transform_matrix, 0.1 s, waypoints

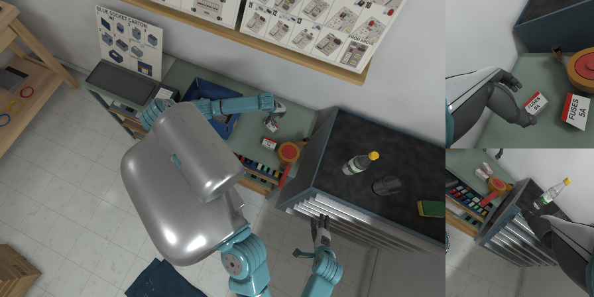R 298 -369 1051, -8 -4 -100, 90 42 -9, 30, tips 56 104 74, 27 144 97, 4 153 102. L 524 162 967, -13 -3 -99, -99 0 13, 70, tips 15 -3 125, 21 -88 125, 4 -88 125. Base. Camera 16 -175 2072, 17 29 -94, 84 -54 -1
right matrix: -0.419 0.905 -0.079 0.298 0.908 0.417 -0.039 -0.369 -0.002 -0.088 -0.996 1.051; gripper: 0.030; thumb: 0.056 0.104 0.074; index: 0.027 0.144 0.097; middle: 0.004 0.153 0.102
left matrix: 0.006 -0.991 -0.134 0.524 -1.000 -0.002 -0.026 0.162 0.026 0.134 -0.991 0.967; gripper: 0.070; thumb: 0.015 -0.003 0.125; index: 0.021 -0.088 0.125; middle: 0.004 -0.088 0.125
base: 0.000 0.000 0.000

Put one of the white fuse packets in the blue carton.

right matrix: -0.409 0.908 -0.089 0.298 0.912 0.408 -0.032 -0.369 0.007 -0.095 -0.995 1.051; thumb: 0.056 0.104 0.075
left matrix: 0.110 -0.984 -0.137 0.530 -0.994 -0.109 -0.013 0.172 -0.002 0.138 -0.990 0.954; gripper: 0.068; thumb: 0.015 -0.004 0.125; index: 0.021 -0.087 0.125; middle: 0.004 -0.088 0.126
